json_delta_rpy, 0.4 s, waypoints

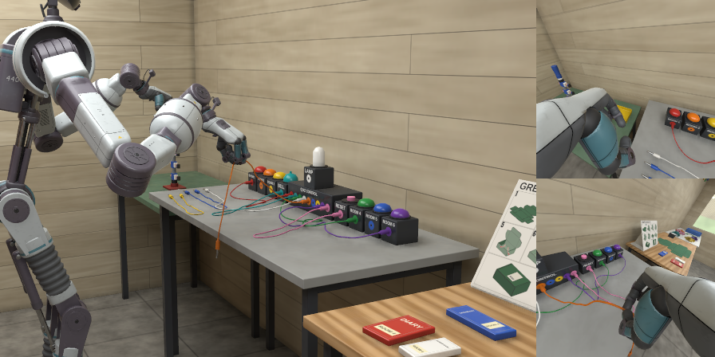R 552 -359 211, 22 14 -96, 39 -92 -4, 0, tips 25 48 133, 29 63 135, 9 55 78. L 586 343 303, 31 -35 -89, -76 -65 -1, 10, tips 25 -37 133, 26 -80 135, 9 -55 93. Base. Camera -360 -2345 553, 45 87 -17, 89 -46 -1

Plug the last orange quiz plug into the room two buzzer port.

{"right": {"position": {"x": 34.5, "y": 21.1, "z": 49.6}, "rotation": {"roll": 0.0, "pitch": -0.1, "yaw": 0.8}, "thumb": {"thumb_x": 0.8, "thumb_y": 6.2, "thumb_z": -3.1}, "index": {"index_x": 0.6, "index_y": -6.2, "index_z": -3.4}, "middle": {"middle_x": 0.0, "middle_y": -0.3, "middle_z": 0.3}}, "left": {"position": {"x": 0.0, "y": 0.1, "z": -0.5}, "rotation": {"roll": -0.1, "pitch": 0.0, "yaw": 0.0}, "thumb": {"thumb_x": -0.1, "thumb_y": 0.1, "thumb_z": 0.5}, "index": {"index_x": 0.0, "index_y": 0.2, "index_z": -0.1}, "middle": {"middle_x": 0.1, "middle_y": 0.0, "middle_z": -0.2}}, "base": {"forward": 0.0, "left": -0.1, "turn_left": 0.0}}
